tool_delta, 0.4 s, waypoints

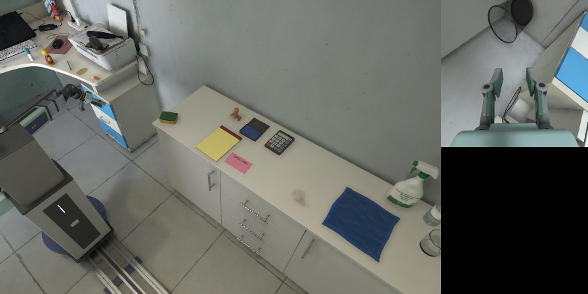R -873 1352 1535, 62 75 23, -78 57 26, 41. Base. Camera 1648, -1 77 64, 100 1 0

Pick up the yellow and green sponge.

R511403500496520537509 B500500500
